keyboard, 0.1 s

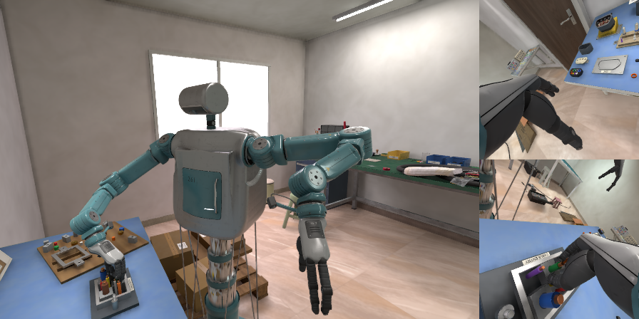R -435 550 717, 0 100 -1, 89 0 -45, 12, tips 15 27 124, 15 65 125, 6 44 74. L 142 359 438, -1 100 0, 0 0 100, 96, tips 15 12 123, 21 -106 124, 4 -106 125. Base. Camera 606, 0 19 98, 100 2 0

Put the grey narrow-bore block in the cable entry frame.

R> r12 x12 thumb 1 6 -2 index 1 -6 -2 middle 0 0 -1
